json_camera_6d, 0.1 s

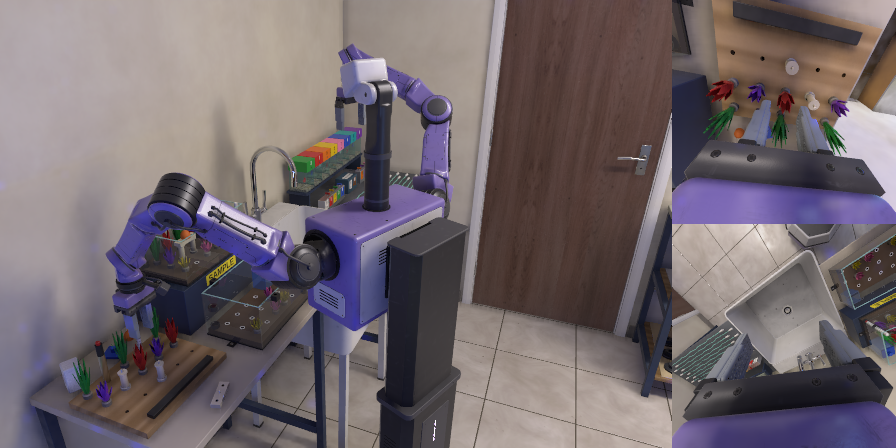R 52 -337 1692, 1 91 41, -72 29 -63, 94. L -506 271 1309, 2 91 41, -40 39 -83, 38. Base. Camera 929, -1 -91 -41
{"right": {"position": [0.052, -0.337, 1.692], "rotation": [0.697, 0.289, -0.656, -0.717, 0.294, -0.632], "gripper": 0.094}, "left": {"position": [-0.506, 0.271, 1.309], "rotation": [0.917, 0.152, -0.368, -0.398, 0.385, -0.833], "gripper": 0.038}, "base": [0.000, 0.000, 0.000]}

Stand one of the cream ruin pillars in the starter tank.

{"right": {"position": [0.052, -0.337, 1.692], "rotation": [0.697, 0.289, -0.656, -0.717, 0.294, -0.632], "gripper": 0.094}, "left": {"position": [-0.543, 0.320, 1.280], "rotation": [0.918, 0.153, -0.366, -0.397, 0.377, -0.837], "gripper": 0.038}, "base": [0.000, 0.000, 0.000]}
